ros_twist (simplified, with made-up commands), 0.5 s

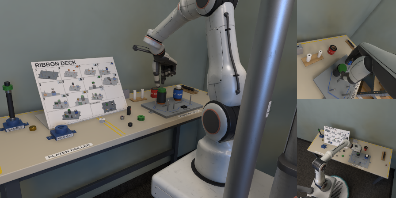R 605 -307 140, 3 -9 -100, 30 -95 9, 22, tips 22 36 175, 23 96 177, 9 62 104, -14 57 93, -30 56 84. Base. Camera -204 604 450, 67 -67 -32, -70 -71 5

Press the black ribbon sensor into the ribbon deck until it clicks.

twist: {linear: {x: 0.007, y: 0.098, z: 0.013}, angular: {x: 0.02, y: 0.01, z: 0.69}}
gripper: {position: 0.030}
thumb: {thumb_x: -0.003, thumb_y: -0.041, thumb_z: 0.008}
index: {index_x: -0.007, index_y: 0.039, index_z: 0.008}
middle: {middle_x: -0.001, middle_y: 0.000, middle_z: 0.009}
ring: {ring_x: 0.000, ring_y: -0.001, ring_z: 0.009}
little: {little_x: 0.000, little_y: 0.000, little_z: 0.006}
cmd_vel: {linear: {x: 0.000, y: 0.000}, angular: {z: 0.000}}
